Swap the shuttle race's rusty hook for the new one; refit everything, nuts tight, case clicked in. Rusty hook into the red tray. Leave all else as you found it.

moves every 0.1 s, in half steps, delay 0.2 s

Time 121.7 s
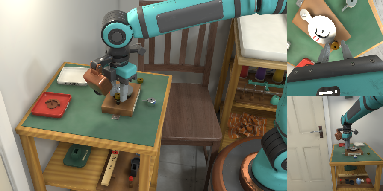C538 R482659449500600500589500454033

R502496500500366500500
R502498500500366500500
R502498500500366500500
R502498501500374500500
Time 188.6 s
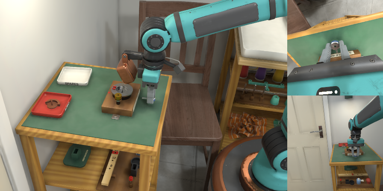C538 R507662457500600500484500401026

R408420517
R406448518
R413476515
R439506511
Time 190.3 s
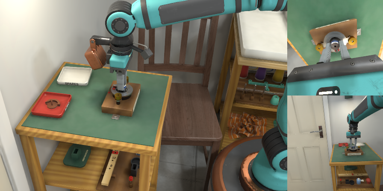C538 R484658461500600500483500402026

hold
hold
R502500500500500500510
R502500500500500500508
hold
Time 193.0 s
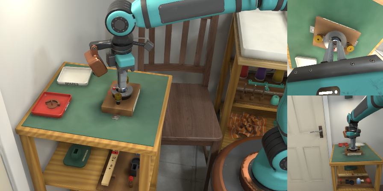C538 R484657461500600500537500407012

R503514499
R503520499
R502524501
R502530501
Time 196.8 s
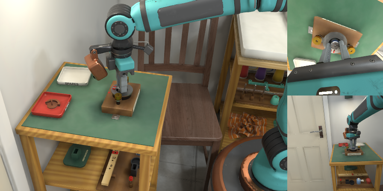C538 R484659461500600500537500407026

R502494501
hold
R502492501
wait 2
R502492501500500500540
R502492501500500500540
R502492501500500500540
R502492501500500500540
R502492501500500500540
R502492501500500500540
R502496501500500500540
R500500500500500500536
hold
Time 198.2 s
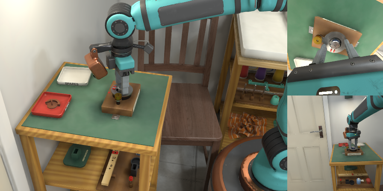C538 R484658461500600500537500407066

hold
R504490500
R507476499
R519452497
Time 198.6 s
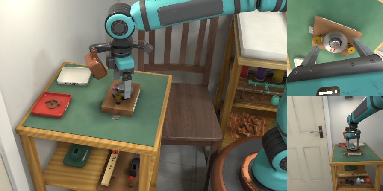C538 R484659461500600500537500407100

R533430494
R539414494
R532408496
R516416498
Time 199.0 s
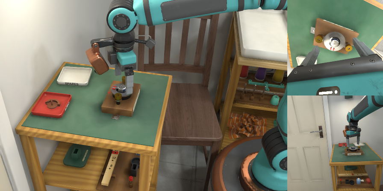C538 R488650461500600500537500407100

R507430499
R503454499
R503476499
hold
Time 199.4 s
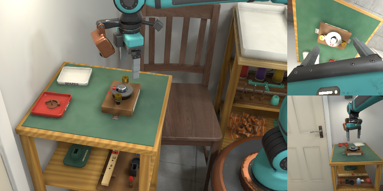C538 R490637460500600500537500407100

hold
hold
hold
hold
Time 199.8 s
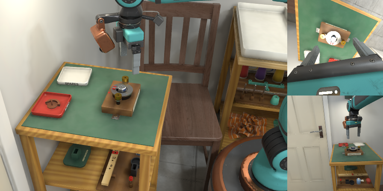C538 R490635460500600500537500407100

hold
hold
hold
hold
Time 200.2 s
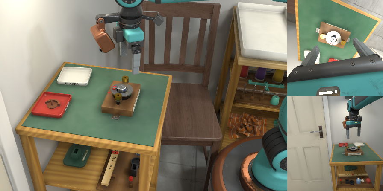C538 R490635460500600500537500407100

hold
hold
hold
hold
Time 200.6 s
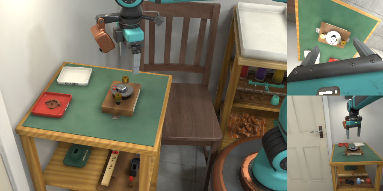C538 R490635460500600500537500407100

done
